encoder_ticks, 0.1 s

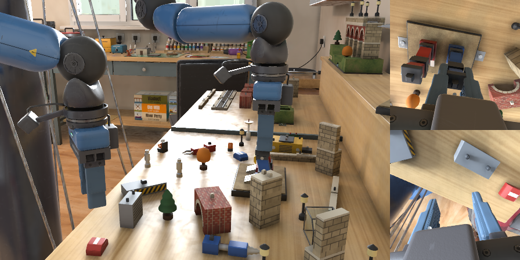R joints -9 -40 114 0 -74 -28, 170 -202 849, 0 -1 -100, 61 -79 0, 50. L joints -33 14 77 0 -92 32, 452 -26 902, 0 0 -100, -1 -100 0, 23. Torso joints 832. Base. Camera 461 -746 1138, -19 94 -29, 98 20 0
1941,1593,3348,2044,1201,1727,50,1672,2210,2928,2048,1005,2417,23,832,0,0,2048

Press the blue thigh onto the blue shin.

1940,1592,3350,2044,1202,1728,50,1671,2209,2935,2047,1000,2418,0,832,0,0,2048
